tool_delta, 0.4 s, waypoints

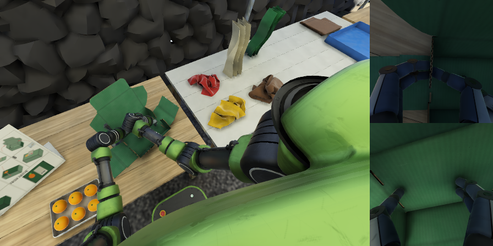R -236 851 436, -16 98 12, -75 -4 -66, 104, tips 0 -65 143, 12 55 146, -12 57 147. L -373 815 361, -24 94 25, 69 -1 72, 0, tips 0 6 127, 12 -9 129, -12 -8 131. Base. Head -29 60. Camera 1670, 0 87 50, 100 0 0

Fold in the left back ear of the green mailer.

R505500514495501499485t500508503i500501501m500500500 L475501519501510501500t500485487i500517491m500516489 B500500500
